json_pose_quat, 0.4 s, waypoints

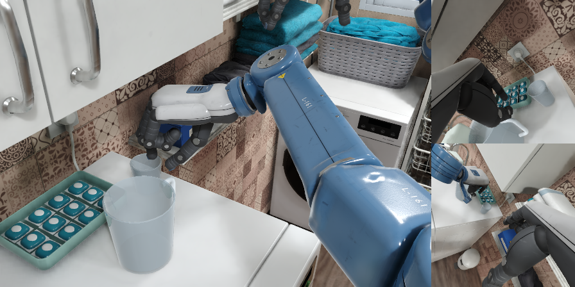R 403 -315 343, 0 0 -100, 100 0 0, 136, tips 21 -15 175, 30 148 177, 6 149 178, -18 150 173, -40 147 146. L 725 -131 153, 39 -5 -92, -85 37 -38, 6, tips 22 -45 176, 23 -83 178, 9 -62 105, -14 -57 93, -30 -56 84. Camera 730 524 607, -13 -82 -55, -99 15 1
{"right": {"position": [0.403, -0.315, 0.343], "rotation": [0.001, -0.707, -0.707, 0.000], "gripper": 0.136, "thumb": [0.021, -0.015, 0.175], "index": [0.030, 0.148, 0.177], "middle": [0.006, 0.149, 0.178], "ring": [-0.018, 0.150, 0.173], "little": [-0.040, 0.147, 0.146]}, "left": {"position": [0.725, -0.131, 0.153], "rotation": [0.151, -0.545, 0.814, -0.133], "gripper": 0.006, "thumb": [0.022, -0.045, 0.176], "index": [0.023, -0.083, 0.178], "middle": [0.009, -0.062, 0.105], "ring": [-0.014, -0.057, 0.093], "little": [-0.030, -0.056, 0.084]}}

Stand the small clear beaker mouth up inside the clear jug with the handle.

{"right": {"rotation": [0.000, -0.707, -0.707, 0.000]}, "left": {"position": [0.754, -0.184, 0.133], "rotation": [0.168, -0.521, 0.825, -0.141], "gripper": 0.000, "thumb": [0.022, -0.054, 0.174], "index": [0.023, -0.078, 0.175], "middle": [0.009, -0.062, 0.103], "ring": [-0.014, -0.057, 0.092], "little": [-0.029, -0.056, 0.082]}}
